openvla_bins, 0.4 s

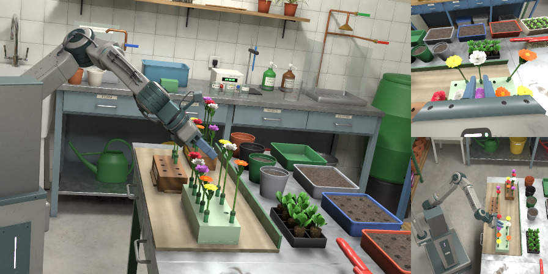R 16 44 1406, 68 65 35, 20 30 -93, 16. Base. Camera 637, 13 -95 -27

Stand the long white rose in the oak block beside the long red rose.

136 137 132 128 128 128 38 128 128 128
